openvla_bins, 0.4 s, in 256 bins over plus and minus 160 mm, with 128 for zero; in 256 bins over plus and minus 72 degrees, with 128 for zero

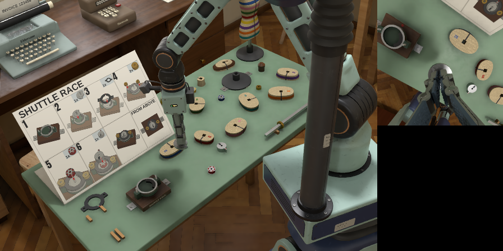R -22 33 1373, 10 76 65, 2 -65 76, 4. Base. Camera 1042, -10 -76 -65

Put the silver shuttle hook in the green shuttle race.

71 172 97 125 106 110 0 128 128 128
